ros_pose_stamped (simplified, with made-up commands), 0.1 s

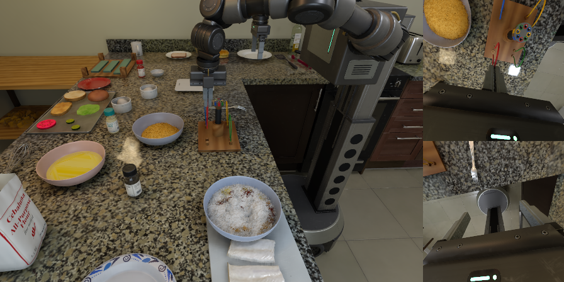R 375 -95 254, 0 0 -100, 0 -100 0, 110. L 626 279 196, 0 -11 -99, -100 4 0, 2. Camera 681 1016 559, -8 -81 -58, -100 9 1
right_pose: {position: {x: 0.3753, y: -0.0948, z: 0.2544}, orientation: {x: 1.000, y: 0.000, z: -0.001, w: 0.000}}
right_gripper: {position: 0.1100}
left_pose: {position: {x: 0.6259, y: 0.2793, z: 0.1962}, orientation: {x: 0.694, y: -0.718, z: 0.037, w: 0.038}}
left_gripper: {position: 0.0018}

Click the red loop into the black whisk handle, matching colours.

right_pose: {position: {x: 0.3751, y: -0.0947, z: 0.2545}, orientation: {x: 1.000, y: 0.000, z: 0.000, w: 0.000}}
left_pose: {position: {x: 0.6239, y: 0.2772, z: 0.2545}, orientation: {x: 0.692, y: -0.720, z: 0.036, w: 0.038}}
left_gripper: {position: 0.0000}
